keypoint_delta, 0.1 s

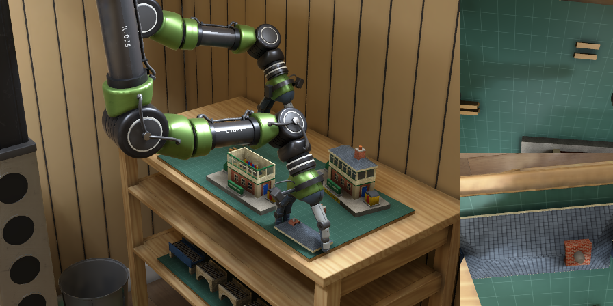R 149 837 1328, -1 100 1, -60 -1 80, 124, tips 0 -71 145, 12 70 146, -12 70 146. L 119 770 1728, 0 100 0, 59 0 -81, 126, tips 0 74 145, 12 -73 146, -12 -73 147. Base. Camera 862, -1 44 90, 100 1 0

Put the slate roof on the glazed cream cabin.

R500500500490499513510500487t500508503i500494502m500494502 L500500500t500500500i500500500m500500500 B500500500
